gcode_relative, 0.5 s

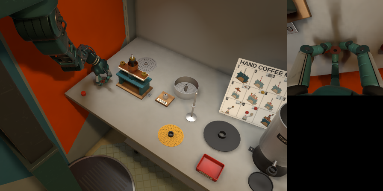R 410 257 765, 0 0 -100, -80 60 0, 22, tips 0 -19 152, 17 10 152, -17 10 152. Base. Camera -157 -611 1774, 48 45 -75, 67 -74 -2

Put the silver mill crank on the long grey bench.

G91 G1 X0.0 Y0.0 Z0.0 A0.0 B0.0 C0.0 S39.6
M100 (thumb) 0.0 -15.8 2.6
M100 (index) 14.7 8.2 3.6
M100 (middle) -16.6 9.7 3.4
